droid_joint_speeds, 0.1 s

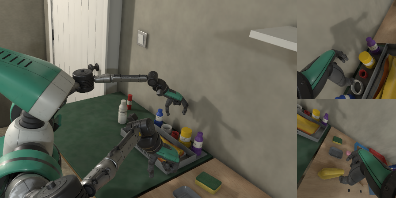R joints -20 126 52 124 96 -62 54, 460 -149 220, 0 0 -100, 98 19 0, 38, tips 15 10 124, 15 83 125, 6 43 75, -10 40 66, -21 39 59. L joints 106 56 -91 74 82 -50 12, 692 351 152, 18 0 -98, -97 15 -18, 64, tips 15 -7 124, 24 -86 125, 7 -86 126, -10 -41 64, -21 -39 57. Torso joints 223. Base. Camera 170 -845 850, 26 86 -44, 96 -24 11

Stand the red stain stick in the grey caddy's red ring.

[0.00, 0.01, 0.00, 0.00, 0.00, 0.00, 0.01, 0.61, 0.000, 0.000, 0.000, 0.000, 0.000, 0.000, 0.000, 0.000, 0.000, 0.000, 0.000, 0.000, 0.000, 0.000, 0.000, 0.00, 0.58, 0.01, 0.46, -0.44, -0.06, 0.54, 0.34, 0.000, 0.000, 0.000, 0.000, 0.000, 0.000, 0.000, 0.000, 0.000, 0.000, 0.000, 0.000, 0.000, 0.000, 0.000, 0.000, 0.000, 0.000, 0.00]
